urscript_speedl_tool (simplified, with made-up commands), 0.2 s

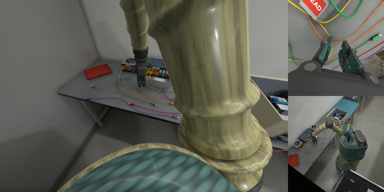R -20 440 547, -1 100 0, 22 0 -98, 29. Base. Head -27 46. Camera 527, 0 72 69, 100 0 0

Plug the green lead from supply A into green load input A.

speedl(in_tool([0.056, 0.226, 0.007, -0.02, 0.01, 1.15]), a=5)
rq_move(190)
set_base([0.000, 0.000, 0.00])
set_head([0.00, 0.00])
